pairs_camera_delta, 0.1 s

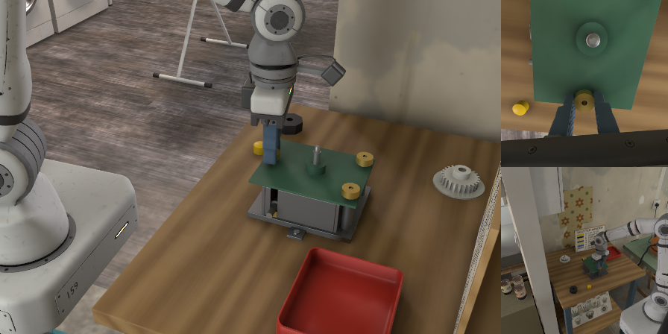R 34 -26 866, 0 83 56, -20 55 -81, 23. Base. Camera 1412, 0 -83 -56

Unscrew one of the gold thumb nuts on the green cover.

position x=+0 y=+0 z=+0 rotation rx=+0.0 ry=-0.8 rz=-0.6 grip=-23 | base forward=+0 left=+0 turn_left=+0.0
